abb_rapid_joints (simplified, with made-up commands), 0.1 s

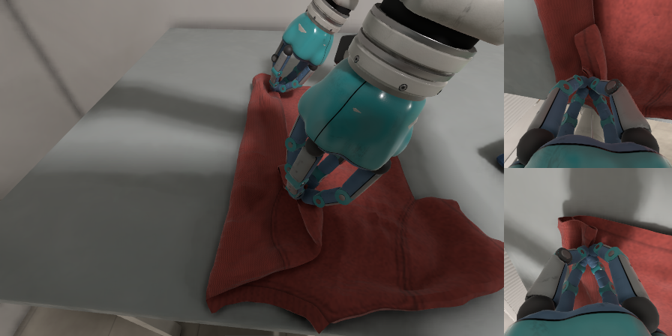R joints 74 26 -84 58 -76 47 -2, 578 -50 29, 12 45 -88, -75 -54 -38, 0, tips 0 -6 124, 9 0 124, 0 4 122, -5 0 124. L joints 87 0 -88 86 -97 91 51, 302 -55 63, 3 26 -97, 62 -77 -18, 1, tips 0 8 124, 8 0 125, 0 -6 125, -9 0 124. Torso joints 463. Base. Head 0 48. Camera 155 0 254, 67 0 -74, 0 -100 0
T_ROB_R: MoveAbsJ [73.9,26.4,-84.1,58.0,-76.2,47.4,-2.0], v10, fine, tool0;
T_ROB_R: g_MoveTo 0.0;
T_ROB_R: Set_thumb [0.0,-6.3,123.7];
T_ROB_R: Set_index [8.7,0.0,123.9];
T_ROB_R: Set_middle [0.0,3.8,121.9];
T_ROB_R: Set_ring [-4.6,0.0,124.5];
T_ROB_L: MoveAbsJ [86.6,0.3,-88.0,86.4,-96.8,91.1,51.3], v10, fine, tool0;
T_ROB_L: g_MoveTo 0.7;
T_ROB_L: Set_thumb [0.0,7.9,124.0];
T_ROB_L: Set_index [8.3,0.0,124.8];
T_ROB_L: Set_middle [0.0,-6.2,124.5];
T_ROB_L: Set_ring [-8.9,0.0,123.8];
Set_torso [462.7];
Set_base [0.0,0.0,0.0];
Set_head [0.0,47.9];

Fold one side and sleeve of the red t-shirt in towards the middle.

T_ROB_R: Set_thumb [0.0,23.3,100.1];
T_ROB_R: Set_index [-28.9,0.0,87.7];
T_ROB_R: Set_middle [0.0,-30.2,88.5];
T_ROB_R: Set_ring [32.4,0.0,85.6];
T_ROB_L: MoveAbsJ [87.4,2.0,-88.6,88.7,-95.8,93.0,52.1], v150, fine, tool0;
T_ROB_L: g_MoveTo 0.0;
T_ROB_L: Set_thumb [0.0,-22.1,99.6];
T_ROB_L: Set_index [-32.1,0.0,84.9];
T_ROB_L: Set_middle [0.0,32.9,84.7];
T_ROB_L: Set_ring [29.9,0.0,87.3];
Set_head [0.0,47.8];
